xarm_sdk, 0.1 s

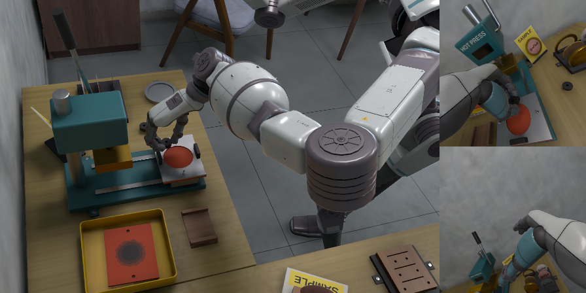R 717 -91 431, 22 89 -40, 96 -12 25, 119, tips 21 -14 152, 30 130 154, 6 130 155. L 670 241 115, 0 0 -100, -90 -44 0, 19, tips 21 -37 153, 34 -77 154, 9 -77 154. Camera 621 1085 1017, -7 -68 -73, -100 1 9
right.set_servo_cartesian([716.7, -91.3, 430.7, 148.4, -61.6, 111.1])
right.set_gripper_position(850)
right.move_thumb(21.3, -13.6, 151.9)
right.move_index(29.9, 129.6, 153.6)
right.move_middle(5.7, 130.2, 154.5)
left.set_servo_cartesian([669.8, 240.9, 115.4, -179.8, -0.1, -63.9])
left.set_gripper_position(136)
left.move_thumb(21.5, -37.4, 152.7)
left.move_index(34.1, -76.9, 154.3)
left.move_middle(9.2, -77.0, 154.3)

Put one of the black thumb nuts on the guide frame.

right.set_servo_cartesian([716.4, -91.9, 431.1, 148.4, -61.6, 111.0])
left.set_servo_cartesian([637.1, 283.7, 114.2, -180.1, 0.2, -63.8])
left.set_gripper_position(30)
left.move_thumb(22.7, -50.2, 149.0)
left.move_index(32.9, -70.5, 152.4)
left.move_middle(8.8, -70.8, 152.1)
